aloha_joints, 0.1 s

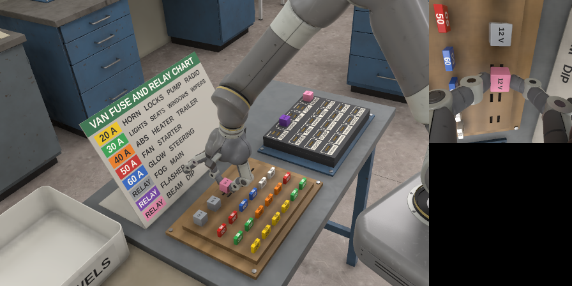R joints -25 24 0 118 -11 33 0, 525 214 45, 16 5 -99, 93 33 17, 20, tips 0 -23 174, 30 110 168, 0 19 177, -30 110 169. Torso joints 725. Camera -207 689 799, 69 -43 -58, -58 -81 -9
[-0.441, 0.412, 0.001, 2.067, -0.189, 0.572, -0.007, 0.13, 0.000, -0.023, 0.174, 0.030, 0.110, 0.168, 0.000, 0.019, 0.177, -0.030, 0.110, 0.169, 0.725]

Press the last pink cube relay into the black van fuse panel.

[-0.409, 0.343, 0.005, 2.049, -0.204, 0.673, -0.072, 0.03, 0.000, 0.010, 0.157, 0.030, 0.102, 0.173, 0.000, -0.030, 0.146, -0.030, 0.109, 0.170, 0.725]
